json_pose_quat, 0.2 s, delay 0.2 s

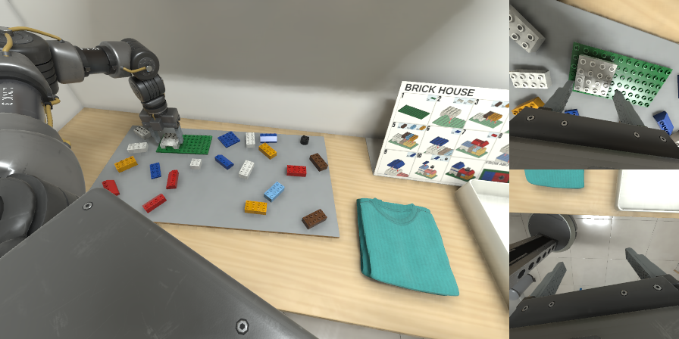R 312 -409 284, 0 0 -100, 61 -79 0, 110. L 448 610 56, 0 0 -100, 49 -87 0, 74. Base. Head 32 51. Camera 115 41 606, 53 33 -78, 53 -85 0
{"right": {"position": [0.312, -0.409, 0.284], "rotation": [0.000, 0.947, 0.322, -0.001], "gripper": 0.110}, "left": {"position": [0.448, 0.610, 0.056], "rotation": [0.002, -0.967, -0.256, 0.000], "gripper": 0.074}, "base": [0.000, 0.000, 0.000], "head": [0.558, 0.891]}

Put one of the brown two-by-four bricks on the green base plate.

{"right": {"position": [0.313, -0.409, 0.284]}, "left": {"position": [0.449, 0.517, 0.067], "rotation": [0.002, -0.954, -0.299, -0.001], "gripper": 0.079}}
